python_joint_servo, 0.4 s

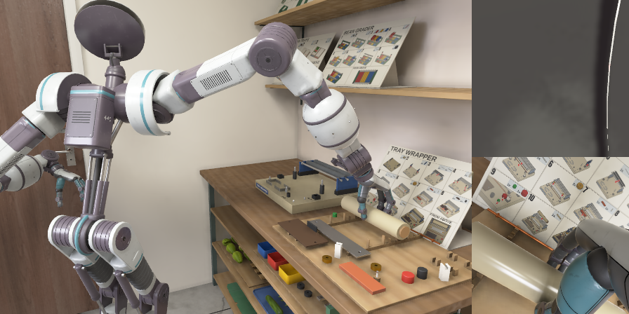R joints 61 120 -101 92 54 -3 75, 168 -959 904, 0 0 -100, 60 -80 0, 52, tips 22 22 153, 30 94 154, 6 94 154. L joints -25 31 34 130 98 -102 -63, 154 340 845, -36 -28 -89, -25 95 -19, 93, tips 21 -1 153, 30 -115 154, 6 -115 154. Torso joints 495. Base. Camera -1045 -810 1397, 93 27 -24, 28 -96 -2
right.servo_j([1.062, 2.102, -1.765, 1.611, 0.939, -0.054, 1.315])
right.gripper.move(0.052)
right.move_thumb(0.022, 0.022, 0.153)
right.move_index(0.030, 0.094, 0.154)
right.move_middle(0.006, 0.094, 0.154)
left.servo_j([-0.442, 0.533, 0.592, 2.270, 1.707, -1.787, -1.096])
left.gripper.move(0.093)
left.move_thumb(0.021, -0.001, 0.153)
left.move_index(0.030, -0.115, 0.154)
left.move_middle(0.006, -0.115, 0.154)
torso.move(0.495)
base.move(0.000, 0.000, 0.000)

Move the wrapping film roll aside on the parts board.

right.servo_j([1.099, 2.095, -1.788, 1.607, 0.927, -0.066, 1.311])
right.gripper.move(0.037)
right.move_thumb(0.023, 0.045, 0.148)
right.move_index(0.030, 0.079, 0.151)
right.move_middle(0.006, 0.085, 0.152)
left.servo_j([-0.442, 0.533, 0.592, 2.268, 1.708, -1.788, -1.097])
left.move_thumb(0.022, -0.002, 0.153)
